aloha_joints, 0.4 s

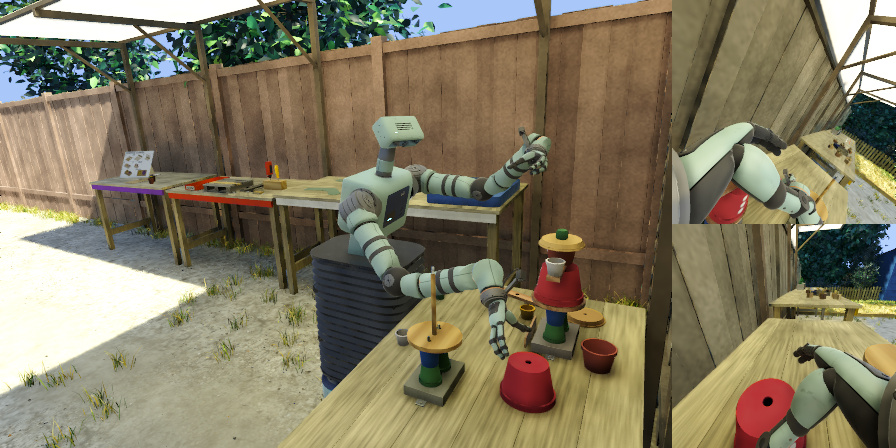R joints 51 33 6 70 9 -91 139, 697 -504 129, 70 -13 -70, -18 -98 0, 81, tips 10 -30 90, 18 110 90, 4 110 92. L joints 97 11 -4 56 106 -85 68, 608 -120 479, -48 -84 -26, -87 50 0, 66, tips 13 0 104, 18 -78 105, 3 -78 105. Torso joints 161. Base. Camera 887 -1480 728, -56 78 -28, 83 56 -8
[1.685, 0.200, -0.078, 0.972, 1.853, -1.490, 1.187, 0.81, 0.013, 0.000, 0.104, 0.018, -0.078, 0.105, 0.003, -0.078, 0.105, 0.895, 0.567, 0.109, 1.220, 0.150, -1.594, 2.421, 1.00, 0.010, -0.030, 0.090, 0.018, 0.110, 0.090, 0.004, 0.110, 0.092, 0.161, 0.000, 0.000, 0.000]

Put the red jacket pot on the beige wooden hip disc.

[1.685, 0.200, -0.078, 0.971, 1.853, -1.490, 1.187, 0.82, 0.013, 0.000, 0.104, 0.018, -0.078, 0.105, 0.003, -0.079, 0.105, 0.901, 0.568, 0.097, 1.181, 0.136, -1.558, 2.427, 1.00, 0.013, -0.026, 0.093, 0.018, 0.106, 0.094, 0.004, 0.105, 0.095, 0.161, 0.000, 0.000, 0.000]
